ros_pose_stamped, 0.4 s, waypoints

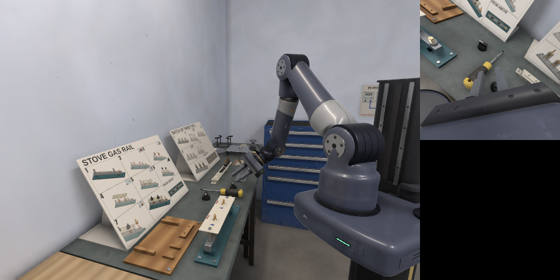R 197 -412 78, 77 -23 -59, 11 -86 49, 24. Base. Camera 631 390 438, -36 -91 -20, -93 37 -2
pose: {position: {x: 0.1965, y: -0.4125, z: 0.0781}, orientation: {x: 0.877, y: 0.159, z: 0.403, w: 0.206}}
gripper: {position: 0.0244}
base: {forward: 0.0000, left: 0.0000, turn_left: 0.000}

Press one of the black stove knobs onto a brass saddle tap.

pose: {position: {x: 0.1896, y: -0.4381, z: 0.0813}, orientation: {x: 0.873, y: 0.408, z: 0.225, w: 0.146}}
base: {forward: 0.0000, left: -0.0002, turn_left: 0.000}
